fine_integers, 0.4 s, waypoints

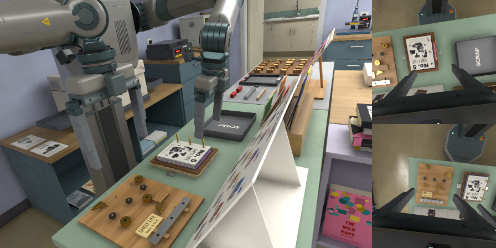R 504 -370 186, 0 0 -100, 0 100 0, 128. L 558 -79 111, -16 -1 -99, -5 100 0, 116. Camera 891 -651 431, -53 73 -42, 83 54 -11
50366,-37006,18609,14,-31411,-36,12800,55815,-7904,11065,778,-29779,25,11587

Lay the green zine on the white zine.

50355,-37027,18599,-9,-31404,-7,12800,60192,158,14424,829,-35320,-218,11587
